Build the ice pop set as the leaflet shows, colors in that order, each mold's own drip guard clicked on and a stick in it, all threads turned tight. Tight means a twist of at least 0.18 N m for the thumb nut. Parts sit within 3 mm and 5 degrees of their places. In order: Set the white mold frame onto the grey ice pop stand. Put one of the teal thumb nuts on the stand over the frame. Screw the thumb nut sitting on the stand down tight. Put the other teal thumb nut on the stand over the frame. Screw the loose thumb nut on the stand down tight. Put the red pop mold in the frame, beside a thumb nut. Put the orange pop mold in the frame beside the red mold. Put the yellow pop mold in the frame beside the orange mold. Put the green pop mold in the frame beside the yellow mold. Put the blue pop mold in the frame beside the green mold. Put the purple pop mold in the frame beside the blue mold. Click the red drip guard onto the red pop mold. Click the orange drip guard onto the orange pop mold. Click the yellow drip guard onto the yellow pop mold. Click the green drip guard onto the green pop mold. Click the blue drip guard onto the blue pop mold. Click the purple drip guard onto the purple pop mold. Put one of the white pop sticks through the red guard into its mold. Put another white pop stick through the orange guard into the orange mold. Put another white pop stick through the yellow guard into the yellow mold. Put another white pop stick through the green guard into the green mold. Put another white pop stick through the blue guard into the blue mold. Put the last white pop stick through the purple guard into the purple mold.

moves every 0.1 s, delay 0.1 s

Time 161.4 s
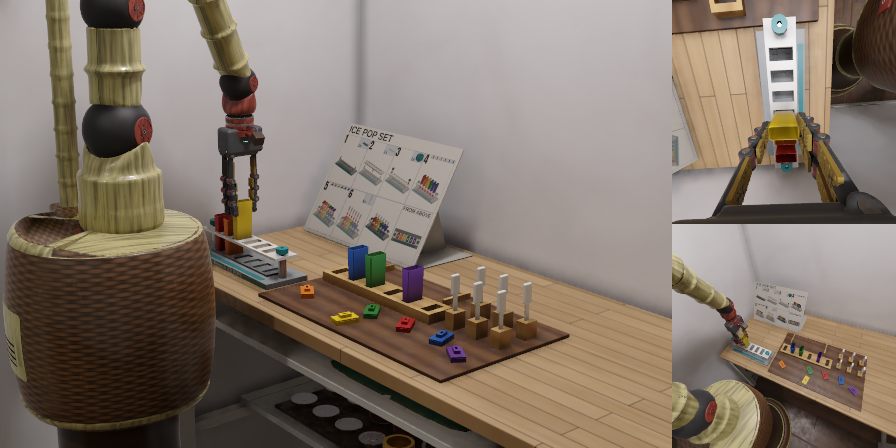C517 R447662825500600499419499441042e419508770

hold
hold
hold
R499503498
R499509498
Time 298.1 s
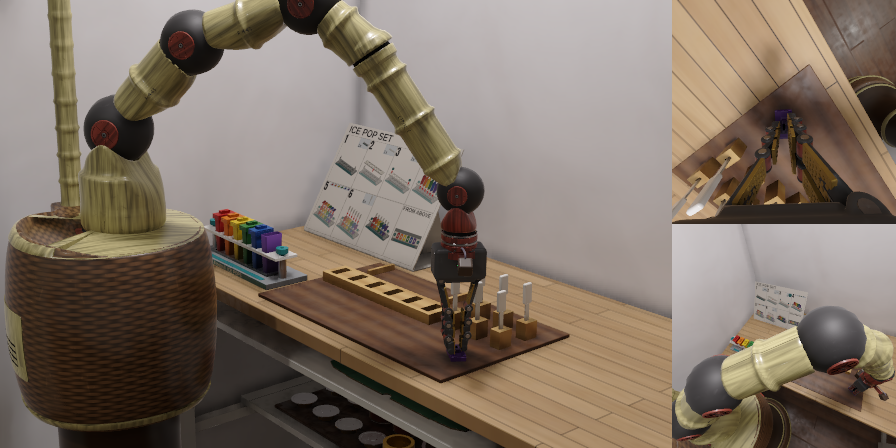C517 R553687687500600500400500494011e485537705

R478483526500504500500
R473482534500507500500
R468484539500509500500
R466485541500511501500
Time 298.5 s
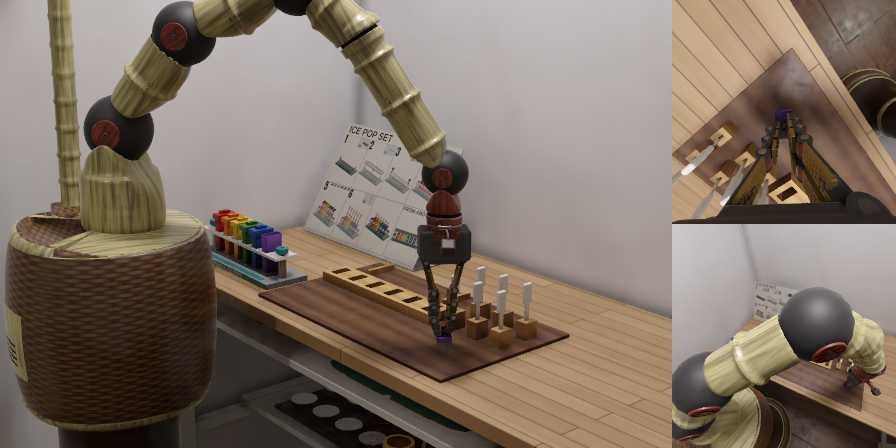C517 R545681698501600500400501501011e479527713

R466486542501512501500
R465486543501512501500
R465486544501512500500
R464487545501512500500
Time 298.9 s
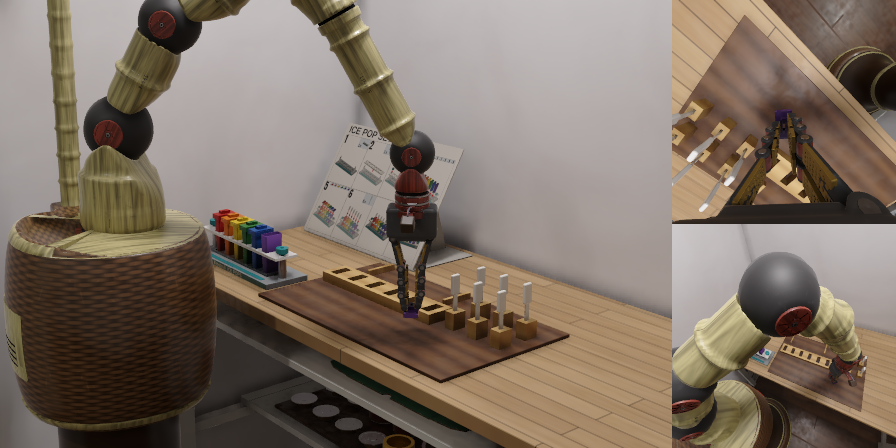C517 R531675715501600499401501517011e470518722

R464487545501512501500
R464486544501512501500
R464486544501513501500
R464486544501513500500
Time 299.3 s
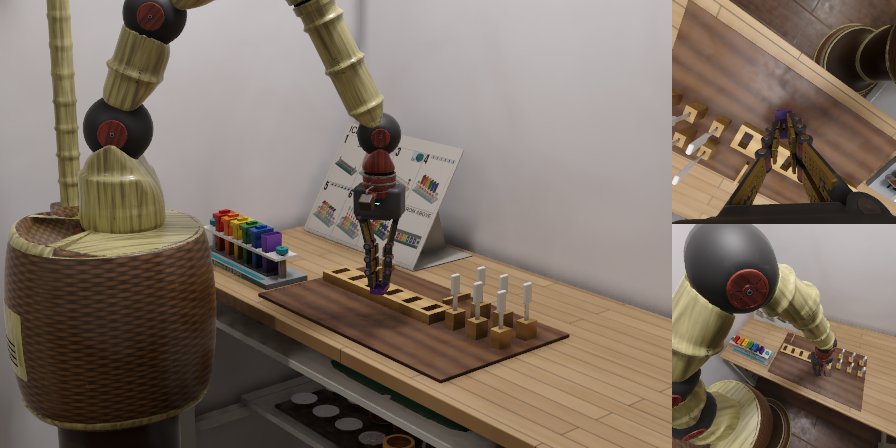C517 R517670733501600499406501534011e460511732

R464486544501512501500
R465486544501512501500
R465487545501512501500
R465487545501512501500
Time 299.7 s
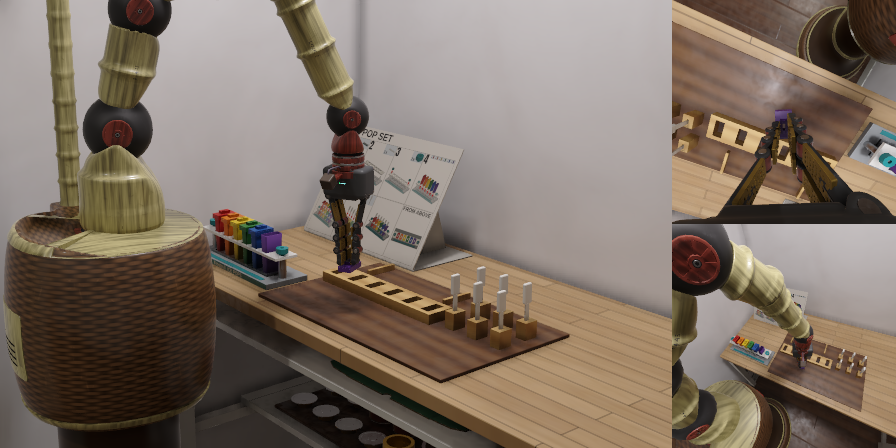C517 R503665751501600499413502550011e448505741

R464487544501512501500
R464486543501512501500
R465486543501512501500
R465486544502512501500
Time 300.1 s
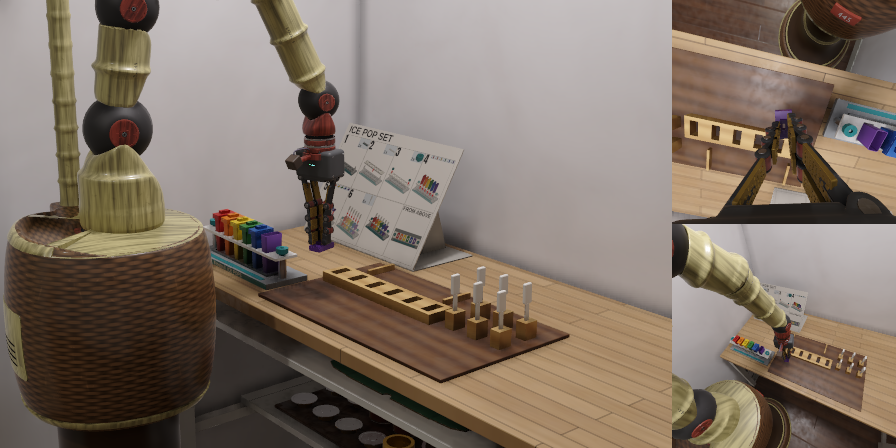C517 R489660769501600498423502564011e437501748

R465487544502512501500
R466488543501512501500
R468489539501511501500
R471491536501509501500
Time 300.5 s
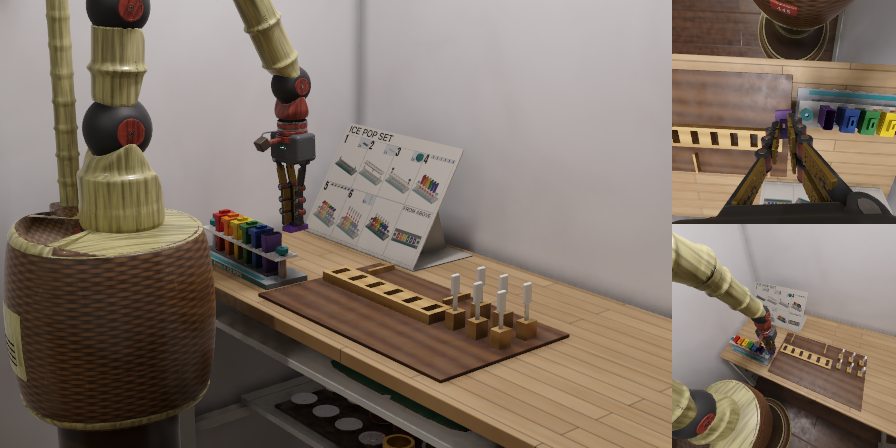C517 R475656787501600497435503576011e428498753

R476494530502506501500
R481497525
R486499517
R492501510
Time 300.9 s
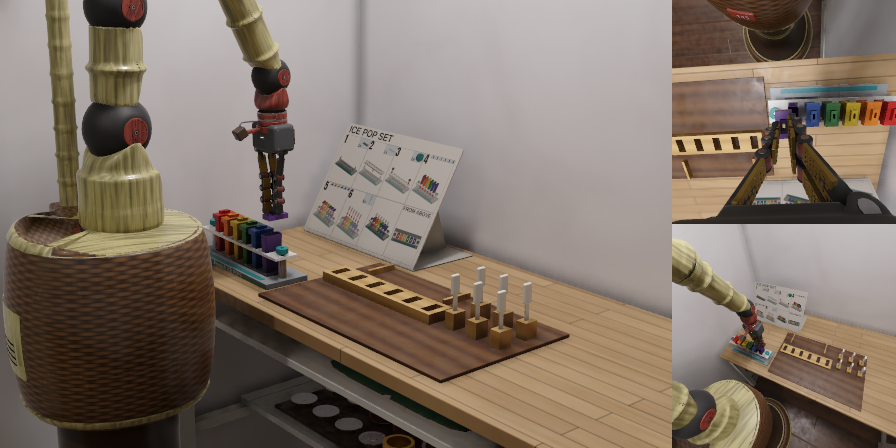C517 R466654799501600498440502580011e424498757

R496502504
R499501501
hold
hold
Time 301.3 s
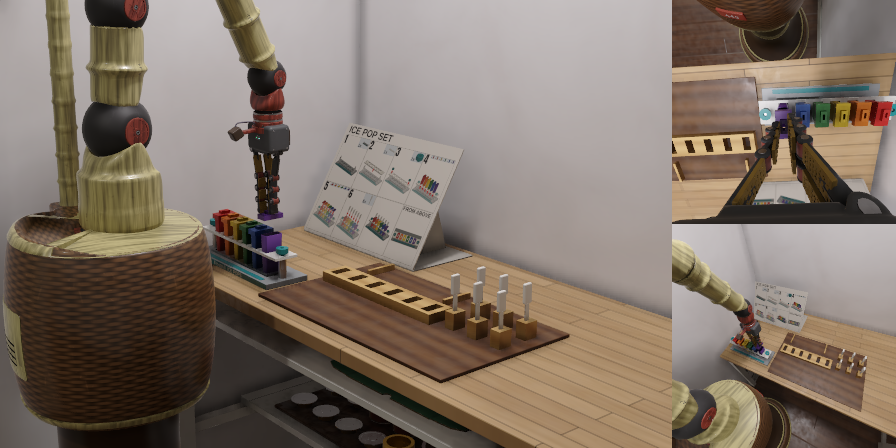C517 R464655801500600499440501580011e425499758

R499499499
hold
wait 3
R500498497
hold
